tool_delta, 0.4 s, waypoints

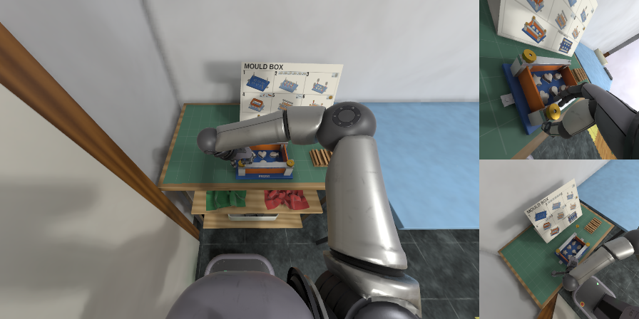R 8 487 334, 0 100 0, 92 0 40, 41, tips 13 12 104, 21 66 105, 5 66 105, -8 34 55. Base. Head 0 54. Camera 1352, 0 81 58, 100 0 0

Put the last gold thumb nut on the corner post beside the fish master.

R505538473500500490500t500500500i499501500m500500500r500500500 B500500500
